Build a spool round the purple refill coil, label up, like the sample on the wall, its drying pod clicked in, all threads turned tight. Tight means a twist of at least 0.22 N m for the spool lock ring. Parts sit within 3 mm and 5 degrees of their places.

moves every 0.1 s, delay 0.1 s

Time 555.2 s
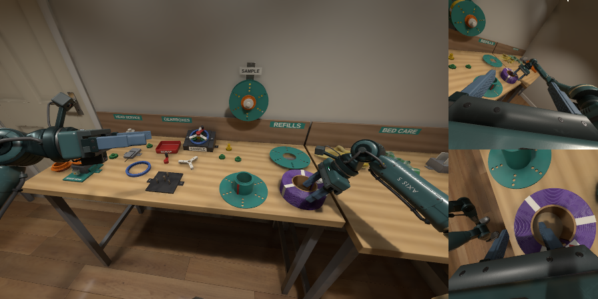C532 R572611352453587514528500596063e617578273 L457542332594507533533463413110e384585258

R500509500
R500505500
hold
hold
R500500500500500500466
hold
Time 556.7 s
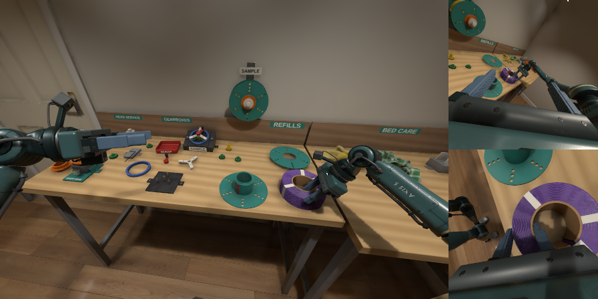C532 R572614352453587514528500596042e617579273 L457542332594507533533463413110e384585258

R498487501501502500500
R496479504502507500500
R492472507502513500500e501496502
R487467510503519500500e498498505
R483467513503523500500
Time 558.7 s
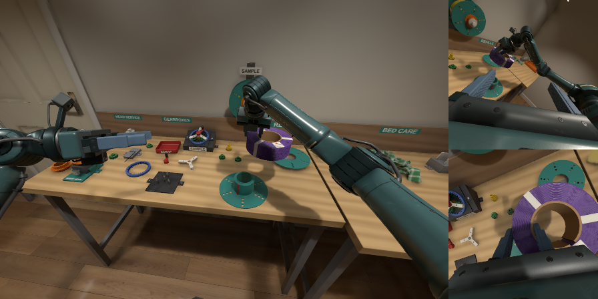C532 R525574395516587546593501464042e562550319 L457542332594507533533463413110e384585258

R477509503500527499500e449482502
R480516495500527499500e453489499
R483522488500527499500e457496495 Le500501500
R489527482499526498500e466502495
R494531479499524499500e477507496
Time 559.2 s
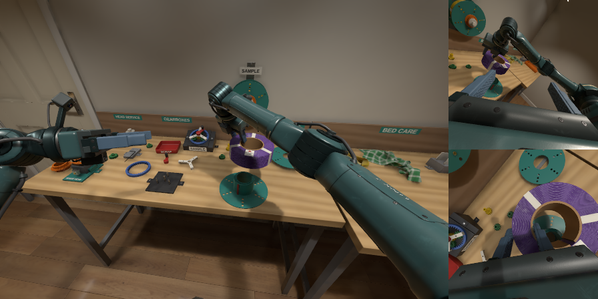C532 R514583394536587533564502423042e540546318 L457542332594507533533463413110e384585258

R498528481499520499500e485509496 Le500500500
R500521486499514499500e489508498
R501513491498508499500e492504499
R500503495499504499500e494501499
Re496499499
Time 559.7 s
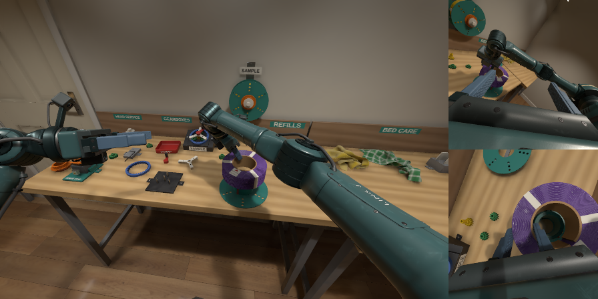C532 R513595387544587521540502408042e537550317 L457541332594507533533463413110e384585258

R500498498498500499500
hold
hold
R500497498498500499500
hold
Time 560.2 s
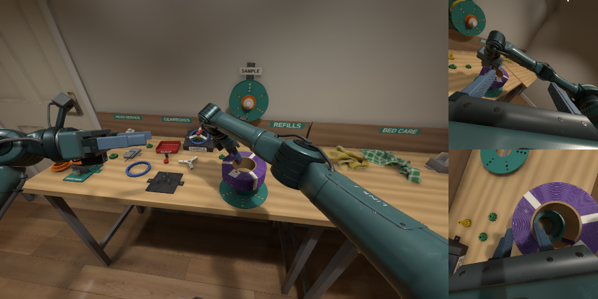C532 R513595387544587520539501408042e536550317 L457542332594507533533463413110e384585258

R501498499
R503499499497500498500
R503500498
R502500498497500499500
R502502498498500499500
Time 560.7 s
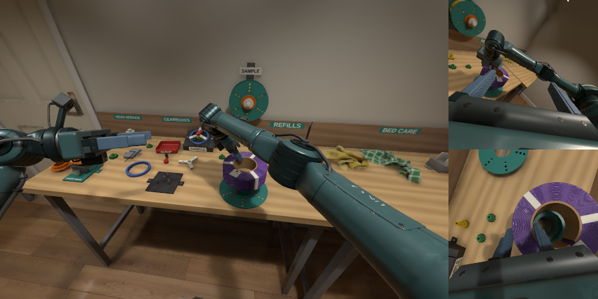C532 R514596387545587518539499408042e534550317 L457542332594507533533463413110e384585258

R502503499
R501503498
R500503498
R500503498
R500503498
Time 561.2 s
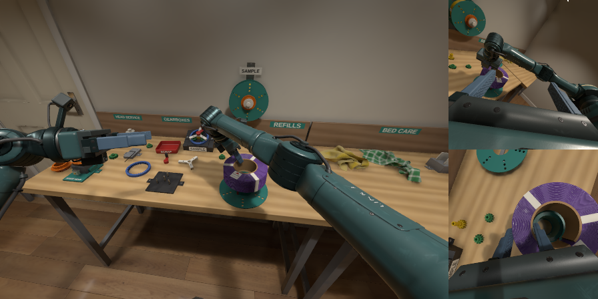C532 R515599387545587518539498408042e534551316 L457542332594507533533463413110e384585258

R501503498
R500503498
R500503498
R500503498
R501503498
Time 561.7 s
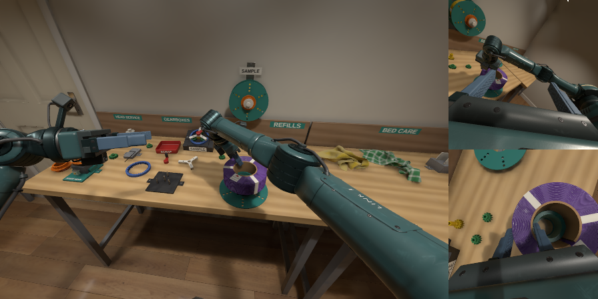C532 R515601387545587518539498408042e534553316 L457542332594507533533463413110e384585258

R501503498
R500503498
R500503498
R500503498
R500503498
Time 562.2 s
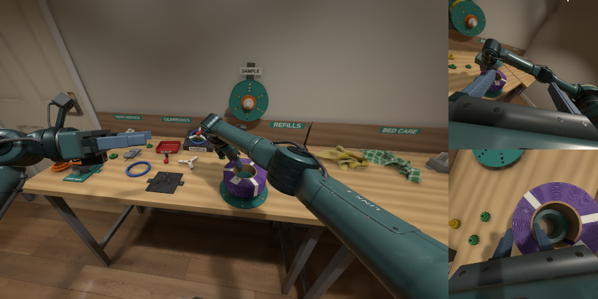C532 R515604387545587518539498408042e534554316 L457542332594507533533463413110e384585258

R500503498
R500503498
R501503498
R500503498
R500502498
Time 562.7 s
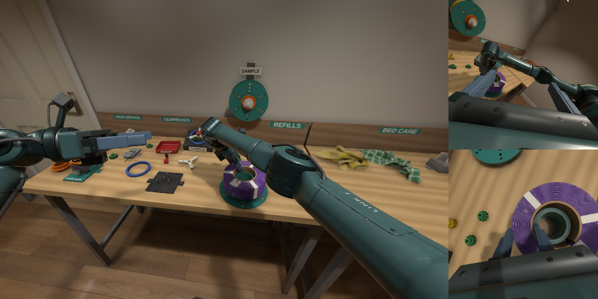C532 R515608387545587518539498408042e533556316 L457542332594507533533463413110e384585258

R500502498
hold
R500499498
hold
hold
hold
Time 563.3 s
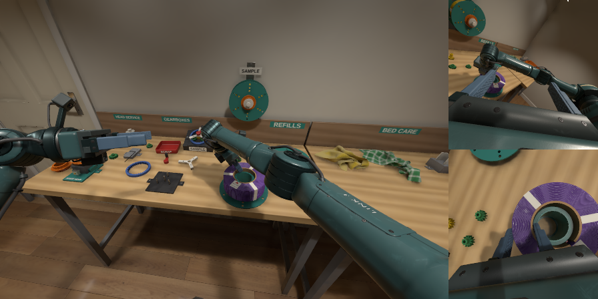C532 R515610387545587518539498408042e533556315 L457542332594507533533463413110e384585258

hold
hold
R501496497
hold
R501497497
R501498497498500499500
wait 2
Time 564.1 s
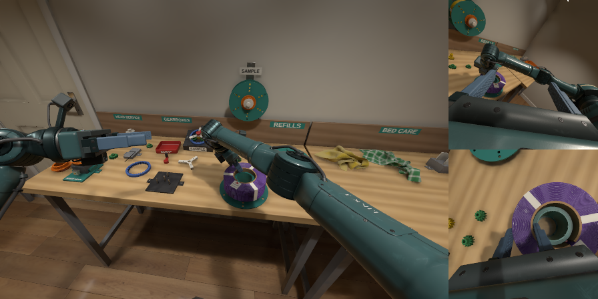C532 R515609386545587518539498408042e534556316 L457542332594507533533463413110e384585258

R501499499500500500511
hold
hold
hold
hold
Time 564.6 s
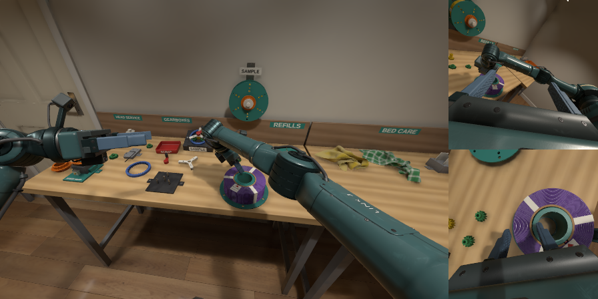C532 R515609386545587518539498408053e535557316 L457542332594507533533463413110e384585258

R500500499
R500498499
R500494500500499500500
R501490502501498499500
R507486507501494498500
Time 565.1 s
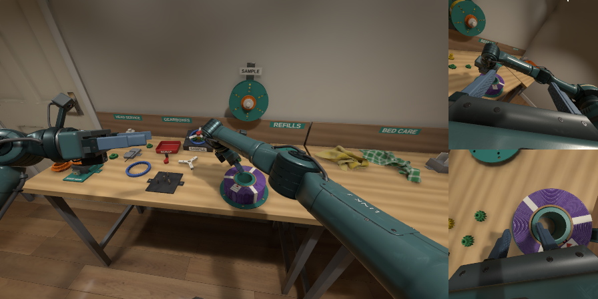C532 R515607386545587518540498408053e536556317 L457542332594507533533463413110e384585258

R514484514502490496506
R525487524503485495500
R534492532505480494514
R543497539505478494500
R548500542505478495510
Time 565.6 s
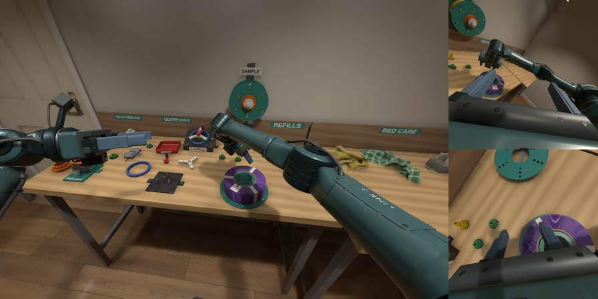C532 R527601397546582535562499422068e549555319 L457542332594507533533463413110e384585258

R550501542505478496500
R550502539506478496508
R550504537506476497500
R549506536507473497500
R542509530507471498500
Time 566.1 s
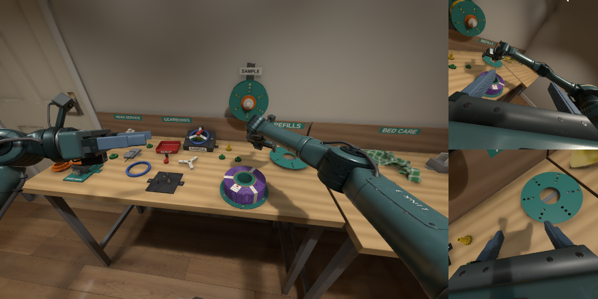C532 R554603418532575558589499454085e569556317 L457542332594507533533463413110e384585258

R534512524507471499500
R524511516507475500500
R514509510506481500503
R506506505503488500500
R502503502501495500500
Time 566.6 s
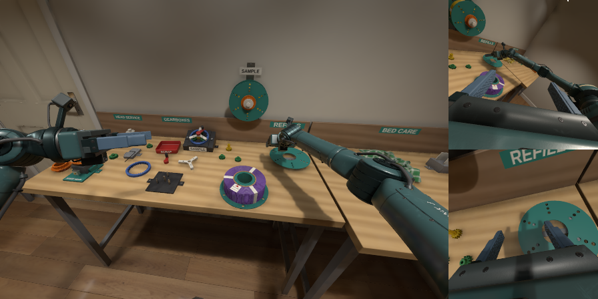C532 R567608428504567574600500495088e580561314 L457542332594507533533463413110e384585258

hold
hold
R500500500500500500500
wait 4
R499501501
hold
R499501501
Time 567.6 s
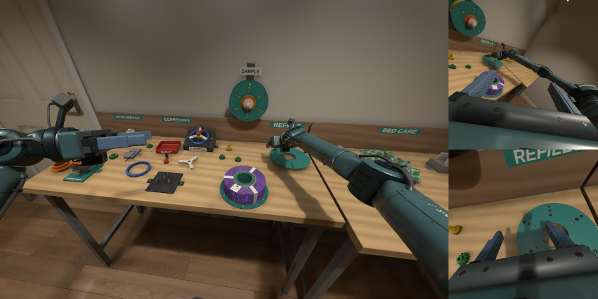C532 R567608428502567575600500497088e579561314 L457542332594507533533463413110e384585258

hold
hold
R501504499
R502509499500500500497
R504517498
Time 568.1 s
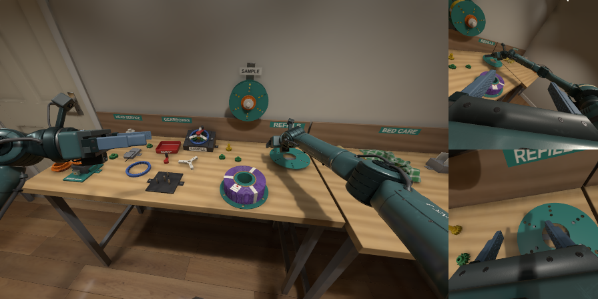C532 R568610428502567575600500497087e579562314 L457542332594507533533463413110e384585258

R503521498
R503522498
R501519499
R500514500
R500509500500500500497
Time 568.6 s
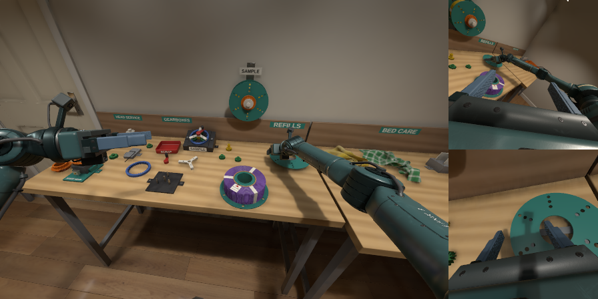C532 R569619427502567575600500497085e577566313 L457542332594507533533463413110e384585258

R500504500
hold
hold
R500500500500500500470
hold
